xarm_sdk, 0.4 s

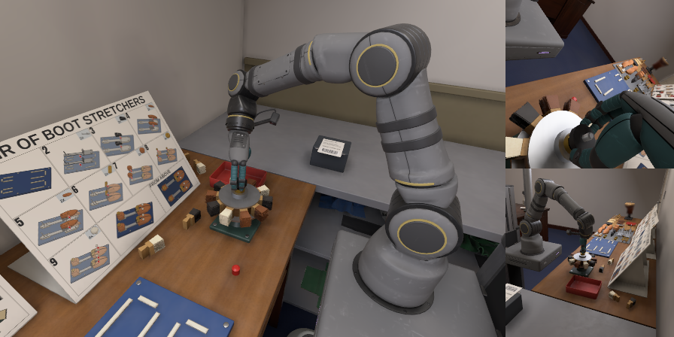R 415 -41 130, 0 -1 -100, -26 97 -1, 26, tips 11 19 104, 20 58 106, 5 58 105. Base. Camera 209 429 486, 30 -80 -53, -92 -38 6
arm.set_servo_cartesian([415.3, -40.6, 130.0, -179.3, 0.1, -164.8])
arm.set_gripper_position(275)
arm.move_thumb(11.4, 19.4, 104.1)
arm.move_index(19.7, 58.0, 105.7)
arm.move_middle(5.0, 58.1, 105.2)
base.move(0.0, 0.0, 0.0)

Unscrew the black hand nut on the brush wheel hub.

arm.set_servo_cartesian([415.1, -41.0, 131.0, -179.8, -0.2, -147.1])
arm.set_gripper_position(312)
arm.move_thumb(11.9, 17.6, 104.2)
arm.move_index(19.8, 60.5, 105.5)
arm.move_middle(5.0, 59.5, 105.2)
base.move(-0.1, 0.0, 0.0)
